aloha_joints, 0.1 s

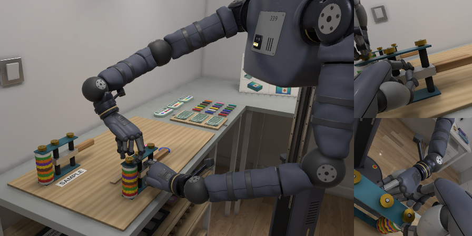R joints 63 15 -81 57 104 -83 -102, 506 -38 996, 1 1 -100, -75 67 0, 30, tips 15 24 125, 24 69 125, 7 69 126, -10 40 66, -21 39 59. L joints 3 12 -34 76 103 -33 -75, 416 -58 893, 4 -69 -72, -64 54 -54, 0, tips 33 -78 94, 29 -110 121, 6 -40 64, -10 -37 59, -22 -38 54. Torso joints 909. Camera 623 767 1423, -29 -89 -35, -96 29 4
[0.053, 0.205, -0.595, 1.319, 1.800, -0.576, -1.310, 0.00, 0.033, -0.078, 0.094, 0.029, -0.110, 0.121, 0.006, -0.040, 0.064, -0.010, -0.037, 0.059, -0.022, -0.038, 0.054, 1.100, 0.255, -1.411, 0.993, 1.816, -1.447, -1.784, 0.31, 0.015, 0.024, 0.125, 0.024, 0.069, 0.125, 0.007, 0.069, 0.126, -0.010, 0.040, 0.066, -0.021, 0.039, 0.059, 0.909]

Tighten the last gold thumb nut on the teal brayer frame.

[0.068, 0.213, -0.624, 1.297, 1.762, -0.554, -1.264, 0.00, 0.033, -0.078, 0.094, 0.022, -0.085, 0.125, 0.006, -0.040, 0.064, -0.010, -0.037, 0.059, -0.022, -0.037, 0.055, 1.160, 0.070, -1.496, 0.740, 1.780, -1.687, -2.218, 0.31, 0.014, 0.024, 0.125, 0.024, 0.069, 0.125, 0.007, 0.070, 0.126, -0.010, 0.040, 0.066, -0.021, 0.039, 0.059, 0.909]
